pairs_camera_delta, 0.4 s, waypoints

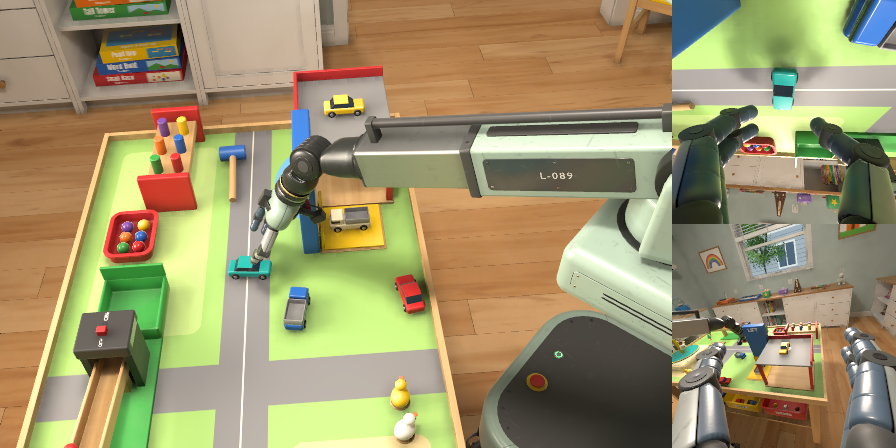R 316 -526 1386, -94 33 -9, -28 -58 77, 126, tips 0 -75 146, 12 74 147, -12 74 147. L -147 33 1328, -44 58 68, -5 74 -67, 57, tips 0 38 145, 12 -37 146, -12 -36 147. Camera 1681, -4 -70 -71

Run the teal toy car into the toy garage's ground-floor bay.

R: position x=+0 y=+0 z=+0 | L: position x=+1 y=+9 z=+15 rotation rx=-0.4 ry=-0.3 rz=+0.4 grip=+1 thumb thumb_x=+0 thumb_y=+0 thumb_z=+0 index index_x=+0 index_y=+0 index_z=+0 middle middle_x=+0 middle_y=+0 middle_z=+0
